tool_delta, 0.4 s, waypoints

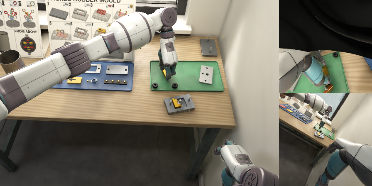R 253 740 264, 0 100 0, 10 0 100, 119, tips 21 -14 152, 30 130 154, 6 130 155. L 129 885 798, -1 100 0, -32 -1 95, 26, tips 21 -24 153, 22 -88 155, 9 -54 93. Base. Camera 916, 1 79 61, 100 -1 0

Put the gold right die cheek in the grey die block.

R501500499t500500500i500500500m500500500 L500500500501500501483t503470492i505528491m500500493 B499500500
